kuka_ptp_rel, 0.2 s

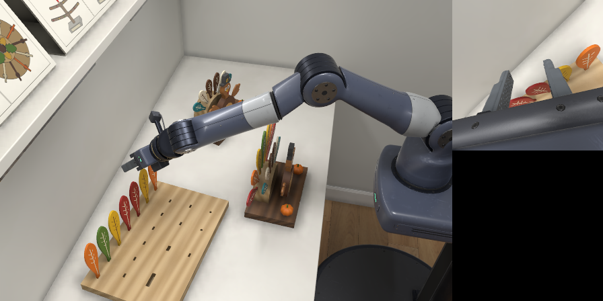R joints -19 70 39 -39 34 -105, 827 175 215, 72 -13 -68, -40 -88 -25, 46. Torso joints 577. Base. Camera 383 1001 1096, 16 -72 -68, -98 -22 0

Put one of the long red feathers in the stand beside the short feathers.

PTP_REL {A1 -3.10, A2 4.17, A3 -6.49, A4 -1.31, A5 2.14, A6 -9.17}
